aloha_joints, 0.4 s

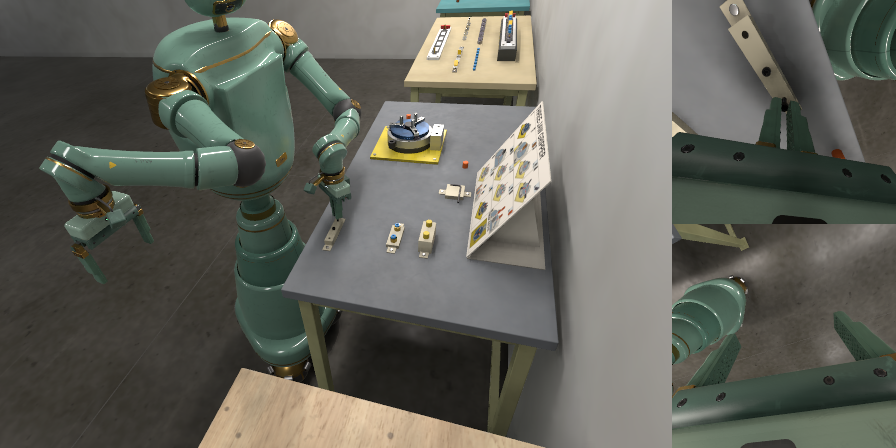R joints 83 17 77 118 38 139 -7, 162 -580 274, 0 0 -100, 0 -100 0, 110. L joints 51 1 -75 89 88 -123 -3, 359 -61 50, 0 -1 -100, -83 56 -1, 9. Torso joints 417. Base. Camera 855 -909 805, -40 67 -63, 89 44 -10
[0.887, 0.014, -1.308, 1.547, 1.540, -2.141, -0.059, 0.08, 1.455, 0.302, 1.350, 2.056, 0.668, 2.430, -0.123, 1.00, 0.417, 0.000, 0.000, 0.000]

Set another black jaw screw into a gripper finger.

[0.991, 0.181, -1.314, 1.777, 1.760, -2.234, 0.684, 0.00, 1.453, 0.301, 1.351, 2.057, 0.670, 2.430, -0.123, 1.00, 0.418, 0.000, 0.000, 0.000]
